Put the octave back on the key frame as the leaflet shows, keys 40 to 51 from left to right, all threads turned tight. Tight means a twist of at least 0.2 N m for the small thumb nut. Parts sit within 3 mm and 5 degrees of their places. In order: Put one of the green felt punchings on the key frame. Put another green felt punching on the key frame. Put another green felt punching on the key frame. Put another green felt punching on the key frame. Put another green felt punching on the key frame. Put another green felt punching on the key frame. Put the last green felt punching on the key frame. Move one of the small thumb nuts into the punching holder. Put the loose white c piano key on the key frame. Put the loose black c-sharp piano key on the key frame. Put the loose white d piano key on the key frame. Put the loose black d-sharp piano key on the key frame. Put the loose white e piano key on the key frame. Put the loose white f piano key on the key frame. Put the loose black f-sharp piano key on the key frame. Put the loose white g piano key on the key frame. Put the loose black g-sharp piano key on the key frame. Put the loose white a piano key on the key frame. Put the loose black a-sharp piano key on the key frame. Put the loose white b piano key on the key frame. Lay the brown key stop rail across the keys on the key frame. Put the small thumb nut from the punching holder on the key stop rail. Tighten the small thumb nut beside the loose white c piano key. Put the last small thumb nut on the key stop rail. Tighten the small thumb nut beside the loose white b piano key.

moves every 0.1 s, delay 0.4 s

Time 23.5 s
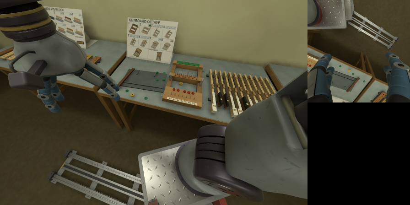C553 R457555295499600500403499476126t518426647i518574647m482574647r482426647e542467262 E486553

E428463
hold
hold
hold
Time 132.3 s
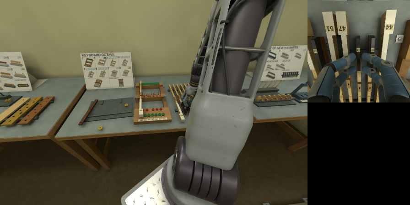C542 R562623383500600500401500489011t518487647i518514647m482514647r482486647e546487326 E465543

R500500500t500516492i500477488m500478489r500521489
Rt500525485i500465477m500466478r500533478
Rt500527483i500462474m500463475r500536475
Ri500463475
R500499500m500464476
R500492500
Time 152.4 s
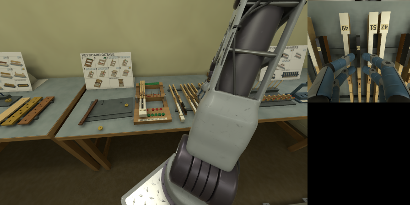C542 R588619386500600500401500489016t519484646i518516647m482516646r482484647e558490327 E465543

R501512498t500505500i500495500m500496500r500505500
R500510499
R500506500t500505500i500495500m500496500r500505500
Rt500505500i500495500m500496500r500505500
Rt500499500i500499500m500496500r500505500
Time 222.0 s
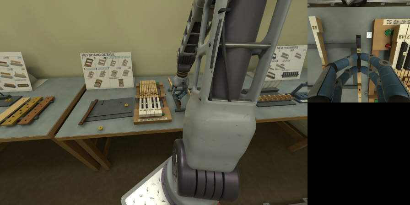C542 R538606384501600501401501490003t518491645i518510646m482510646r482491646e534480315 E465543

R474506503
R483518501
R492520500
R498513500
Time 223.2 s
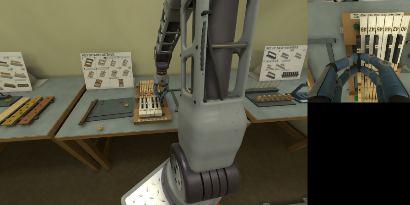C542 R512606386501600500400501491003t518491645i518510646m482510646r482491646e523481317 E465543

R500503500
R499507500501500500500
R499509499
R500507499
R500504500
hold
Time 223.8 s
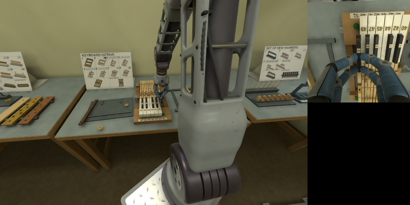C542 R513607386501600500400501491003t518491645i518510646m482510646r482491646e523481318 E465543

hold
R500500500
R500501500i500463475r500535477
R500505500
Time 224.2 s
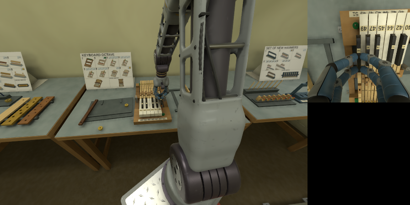C542 R512610386501600501400501491003t518491645i518510646m482510646r482491646e523482319 E465543

R500509500
R500511500
R500512500t500518491i500471483m500470483r500527484
R500510500t500506498i500489496m500489496r500510496
R500508500t500499500i500500501m500500501r500500501
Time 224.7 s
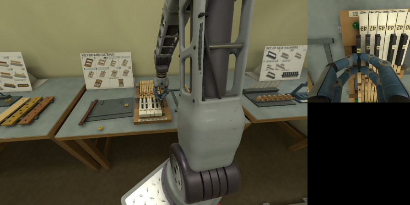C542 R512611386501600501400501491003t518491645i518510646m482510646r482491646e523482320 E465543

Ri500501500m500501500r500499500
Rt500500499
Rt500500499i500501499m500501499r500500499
Rt500498499i500502499m500503499r500498499
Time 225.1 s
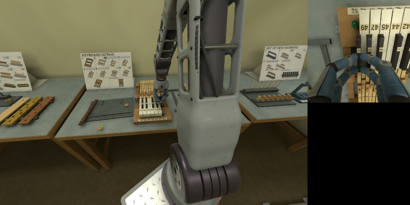C542 R512615386501600501400501491003t518491646i518510646m482510646r482491646e522484323 E465543

Rt500497499i500504499m500505499r500497499
Rt500497500i500504500m500505500
Rt500499500i500502500m500505501
Rm500505501
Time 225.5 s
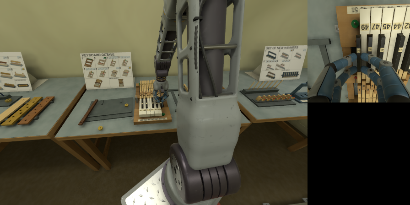C542 R512616386501600501400501491008t518489646i518512647m482512647r482488647e522484324 E465543

Rt500501500i500502501m500505502
Rm500506502
R500500500r500501500
R500493500m500506502
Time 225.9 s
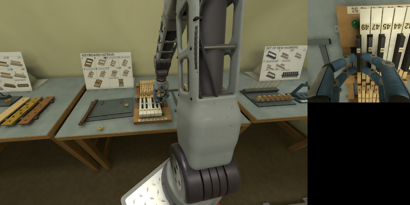C542 R512616386501600501400501491012t518486645i518515646m482514645r482485646e522484324 E465543

R501486501m500506502
R508479504m500502501
R517479509t500499501m500498500r500498501
R531487517t500498501
R543499524499499500500t500498501
R551505527
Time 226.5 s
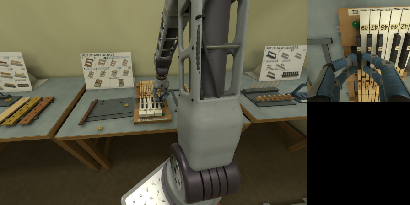C542 R514611387501600501400501491013t518487645i518516646m482519647r482486646e523482320 E465543

R553506528t500499500r500499500
R553506529500499500500t500499500
R554506529
R554506529
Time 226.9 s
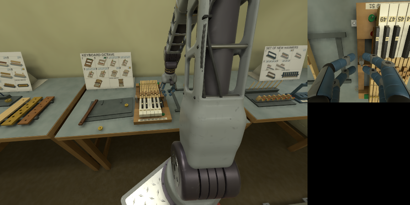C542 R528608394500600500400500491015t518485646i518516646m482517647r482485647e528483322 E465543

R553507528
R551507527500499500500
R546507525
R535513519
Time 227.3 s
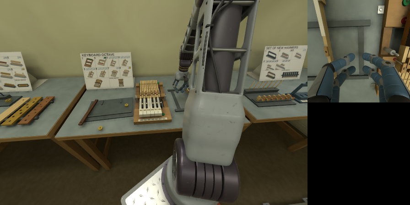C542 R551610407500600500401500490016t518484646i518516646m482517647r482484647e538489332 E465543

R523518512
R511518506
R504514502
R500508500
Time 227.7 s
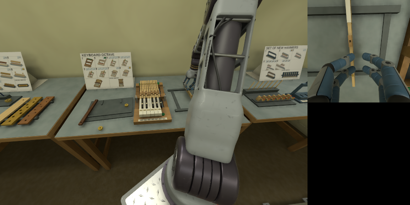C542 R571613418499600500401499489016t518484646i518516646m482517647r482484647e549498342 E465543

hold
R499500500
hold
hold
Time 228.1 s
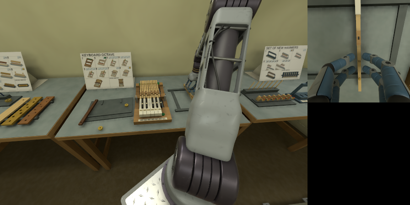C542 R576621420500600500401500489016t518484646i518516646m482517647r482484647e553504347 E465543

hold
R500504500
R500508500
R499512501
R499513501t500501500i500499500m500497500r500502500
R500513501t500504500i500495500m500494500r500505500
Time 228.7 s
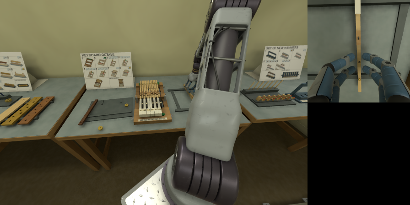C542 R575621420500600500401500489016t518484646i518516646m482517647r482484647e553504347 E465543

R500509500
Rt500504500i500495500m500495500r500505500
R500501500t500502499i500496498m500495498r500504498
Rt500510495i500484492m500482491r500517492
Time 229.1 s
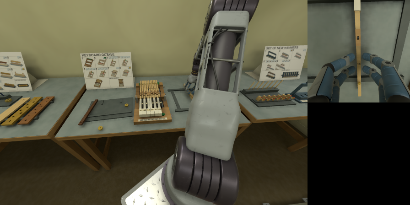C542 R575625420500600500401500489016t518484646i518516646m482516647r482484647e554506349 E465543

Rt500518490i500473485m500472483r500528484
Rt500520490i500472484m500470482r500530483
Rt500522488i500469481m500467480r500533480
Rt500523487i500467479m500466478r500535478
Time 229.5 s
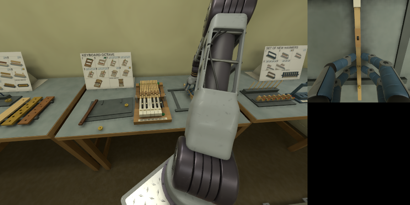C542 R575627420500600500401500489009t518487646i518512647m482512647r482488647e554507349 E465543

hold
R500499500r500534478
R500492500
R499483501
R496474501
R490470500
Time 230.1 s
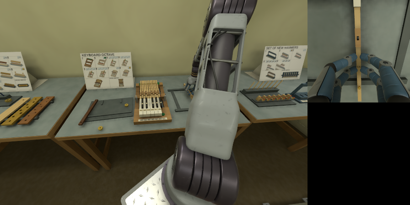C542 R575628420500600500401500489004t518490645i518510645m482510646r482490645e554508350 E465543

R476475500
R461484501
R450488502499501500500
R446487502
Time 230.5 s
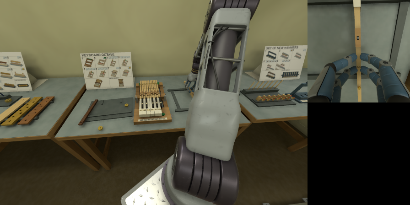C542 R574620421500600500401500489004t518490645i518510645m482510646r482490645e553505347 E465543

R445487502
R445488501
R445488502499501500500
R445488502
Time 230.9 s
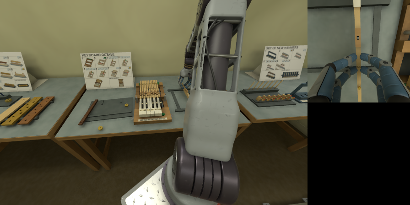C542 R557612421500600500401500490004t518490645i518510645m482510646r482490645e545499344 E465543

R447489502
R451491501
R462500501
R474509501500501501500
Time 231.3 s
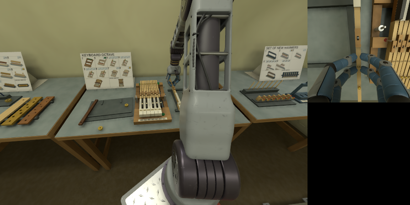C542 R533607422500600499400500490004t518490645i518510645m482510646r482490645e533496342 E465543

R487514500
R495513500
R499508500500500500500
hold
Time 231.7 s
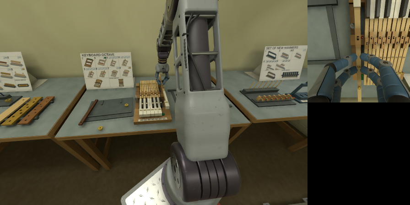C542 R515605422500600499400500491004t518490645i518510645m482510646r482490645e524496341 E465543

hold
hold
hold
R501503500499500500500
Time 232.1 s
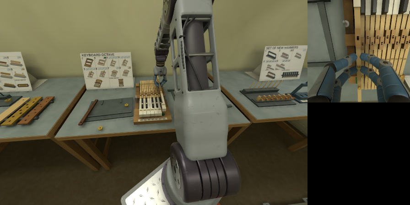C542 R512610422500600499400500491004t518490645i518510645m482510646r482490645e522498344 E465543

R501506500
R500508500
R500507500
hold
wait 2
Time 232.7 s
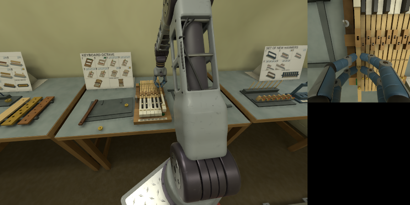C542 R513612422500600498400500491004t518490645i518510645m482510646r482490645e522499344 E465543

R500501499501500500500
R500503499503500500500
R500504499504500500500
R500504499504500501500t500517491i500474486m500473485r500527485
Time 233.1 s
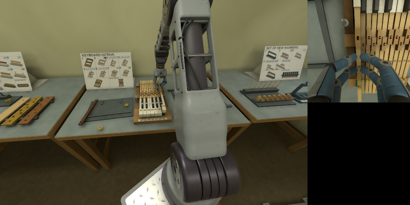C542 R513613422500600498400500491004t518490645i518510645m482510646r482490645e522500345 E465543

R500504498503500501500t500506497i500491496m500490496r500510496
R501504499503500500500t500499500i500500501m500500501r500500501
R500503499i500501500m500501500r500499500
hold
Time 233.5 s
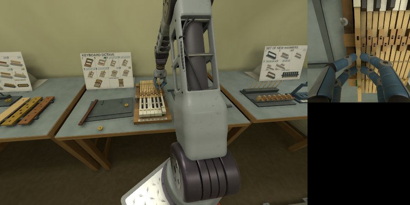C542 R512614422500600503400500491004t518490645i518510645m482510646r482490645e522499344 E465543

Rt500500499i500500499m500500499r500500499
Rt500498499i500502499m500502499r500498499
Rt500497499i500503499m500503499
Rt500497500r500498499
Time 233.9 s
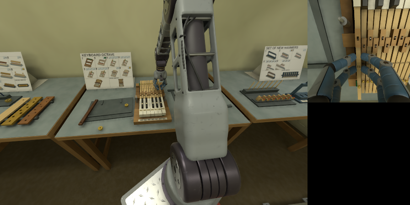C542 R513616422499600506400500491009t518487645i518512646m482512647r482487647e522498343 E465543

Rt500499500i500503500m500501500r500499500
Rt500501500
Ri500502501
Ri500501501
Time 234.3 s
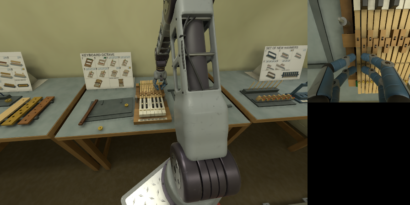C542 R513616422499600506400500491012t518485645i518514645m482514646r482486645e522498343 E465543

R500498500
R500492500
R498486500500501500500t500497501i500502500m500503500r500497500
R489486498500508500500t500493502i500506501m500507501r500493501
R478490494500517500500t500493502m500508501
R462496490500528500500t500495501r500495501
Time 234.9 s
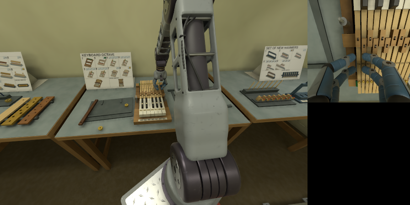C542 R513615422499600506400500491014t518486645i518516645m482515646r482485646e522498343 E465543

R450501487500538500500t500497500
R442504485500543500500
R441504485500545500500t500499500i500501500r500499500
R440504485500546500500
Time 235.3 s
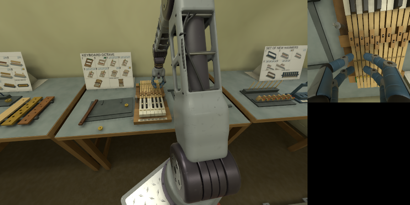C542 R508610421500600506400500504024t518480646i518520646m482520646r482480646e520495340 E465543

R440504485500546500500
R440504485500546500500
R440504485500546500500
R440505485500546501500
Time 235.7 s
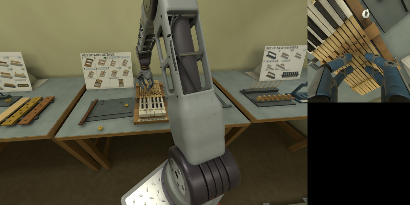C542 R485611415503600505419500559029t518477646i518522647m482523647r482478647e508496338 E465543

R441504485501545501500
R441504485501545500500
R440504484500546500500
R441505485500546501500
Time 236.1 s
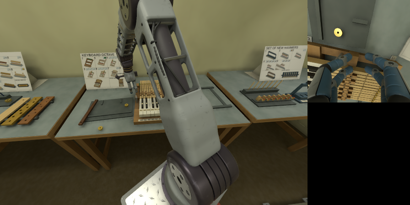C542 R459613408506600501474500597029t518477646i518523647m482523647r482477647e494501338 E465543

R441504485501546501500
R440504485501546501500
R441504485500545500500
R444505485500543500500
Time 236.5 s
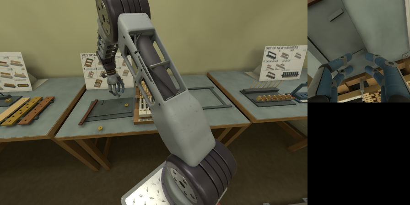C542 R434614401506600498540500592029t518477646i518523647m482523647r482477647e481508337 E465543

R449506486501540500500
R461511490501531501500
R474518494500520501500
R487518497500510501500
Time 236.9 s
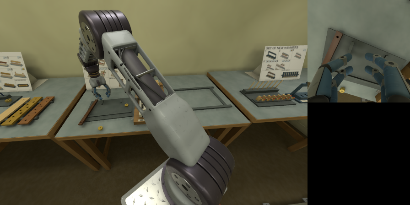C542 R408616395503600495588500547029t518477646i518523647m482523647r482477647e468518336 E465543

R496514498
R500507500
R500503500500500500500
R500500500
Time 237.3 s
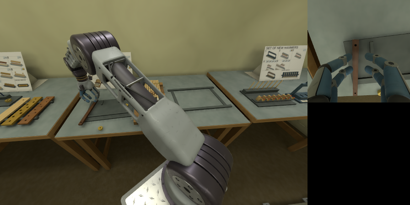C542 R391621390501600495600500504029t518477646i518523647m482523647r482477647e458529335 E465543

hold
hold
R499503499
R499507498
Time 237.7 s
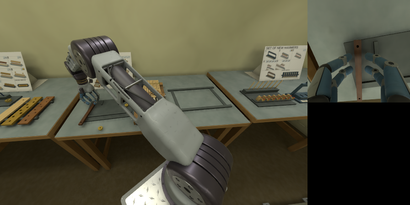C542 R390625390500600495600500500029t518477646i518523647m482523647r482477647e457531336 E465543

R499511498
R499512499t500501500i500498500m500498500r500502500
R499511499t500504500i500495500m500495500r500505500
R500508499t500504500
R500505500t500504500i500495500m500495500r500505500
